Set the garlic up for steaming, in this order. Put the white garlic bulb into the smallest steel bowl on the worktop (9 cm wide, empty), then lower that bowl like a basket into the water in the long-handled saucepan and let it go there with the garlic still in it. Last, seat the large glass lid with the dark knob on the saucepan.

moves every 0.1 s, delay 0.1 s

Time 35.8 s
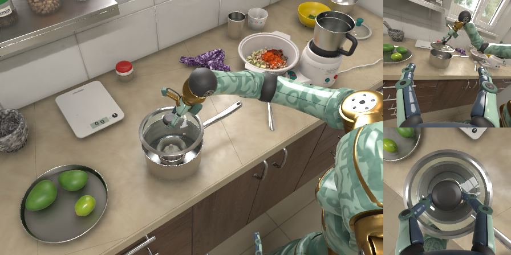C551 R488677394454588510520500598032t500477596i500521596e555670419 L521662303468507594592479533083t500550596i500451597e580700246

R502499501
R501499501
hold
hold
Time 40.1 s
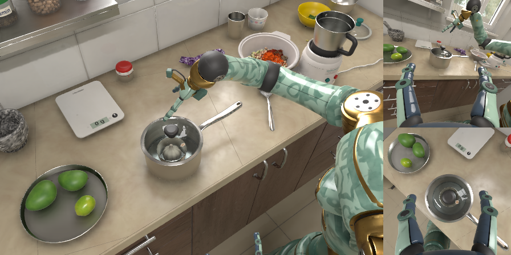C551 R488662394442581511519500598083t500450596i500550597e554662421 L521662303468507594592479533083t500550596i500451597e580700246

hold
hold
hold
hold
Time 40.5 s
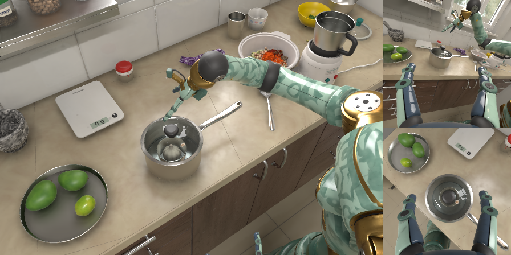C551 R488662394442581511519500598083t500450596i500550597e554662421 L521662303468507594592479533083t500550596i500451597e580700246

hold
hold
hold
hold
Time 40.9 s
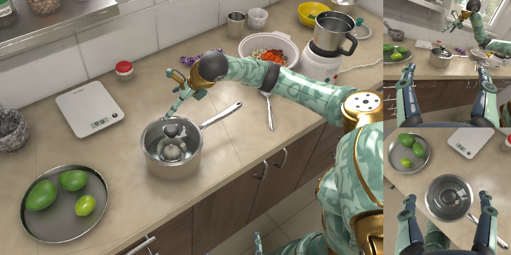C551 R488662394442581511519500598083t500450596i500550597e554662421 L521662303468507594592479533083t500550596i500451597e580700246

done
